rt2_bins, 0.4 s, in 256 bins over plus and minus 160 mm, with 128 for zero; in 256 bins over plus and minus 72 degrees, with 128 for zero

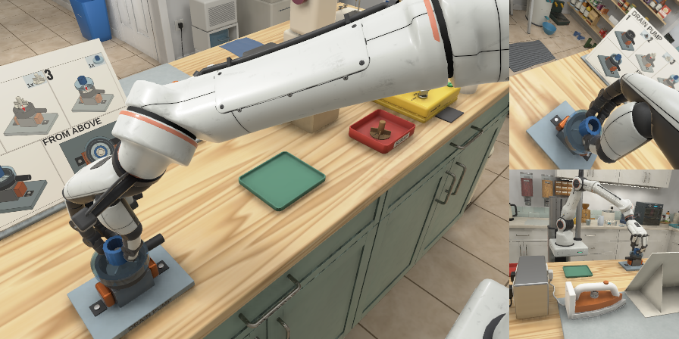R 625 353 125, -1 0 -100, 98 21 -1, 27, tips 19 43 176, 34 92 177, 8 90 176, -14 61 79, -31 59 72. Base. Camera 177 494 617, 54 -55 -64, -72 -69 -2

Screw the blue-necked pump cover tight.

0 128 128 128 128 127 76 233 128 128 128 128 128 128 128 128 128 128 128 128 128 128 128 128 128 128
